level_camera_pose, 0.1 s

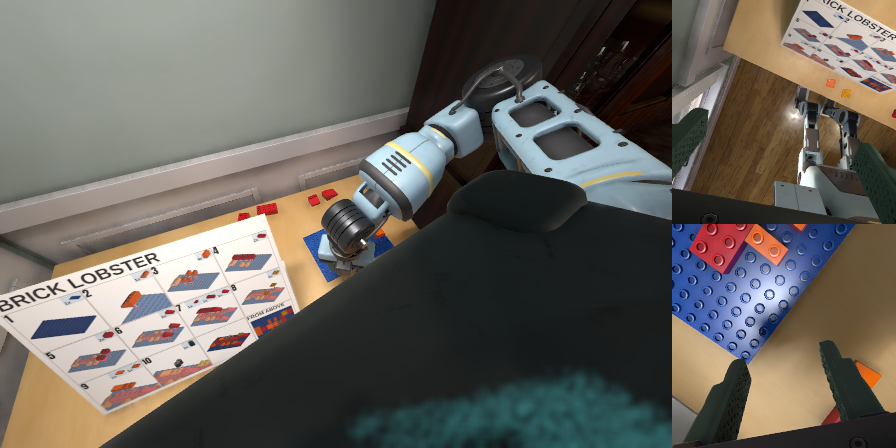R 24 537 256, 2 100 10, 98 0 -19, 53. L -433 -24 -36, 0 100 0, 82 0 58, 110. Base. Head -35 54. Camera 609, 0 81 59, 100 0 0
R506634314502600510598500481053 L392494241500600500582500558110 B500500500 E500500

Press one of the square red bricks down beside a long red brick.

R507636305499600506600500508053
